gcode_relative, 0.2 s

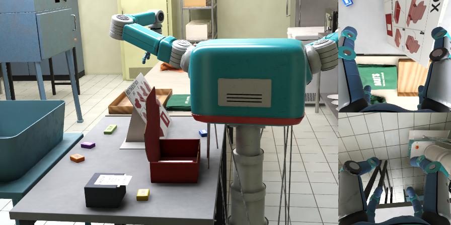R 434 -139 130, -1 0 -100, -71 71 0, 74, tips 0 -44 123, 44 0 123, 0 44 123, -44 0 123. L 408 493 338, 0 0 -100, -79 61 -1, 126, tips 0 81 119, 81 0 118, 0 -83 117, -83 0 117. Base. Camera -1733 -195 714, 92 28 -28, 27 -96 -4

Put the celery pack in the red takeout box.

T1 G91 G1 X1.6 Y3.4 Z0.0 A-0.2 B0.1 C0.4 S75.0
T2 G91 G1 X-12.8 Y47.1 Z1.1 A0.2 B-0.5 C0.3 S126.1
T2 M100 (thumb) 0.0 -5.0 1.8
T2 M100 (index) -5.2 0.0 1.2
T2 M100 (middle) 0.0 4.8 1.6
T2 M100 (ring) 4.6 0.0 2.0
M100 (base) 2.8 -0.7 0.9
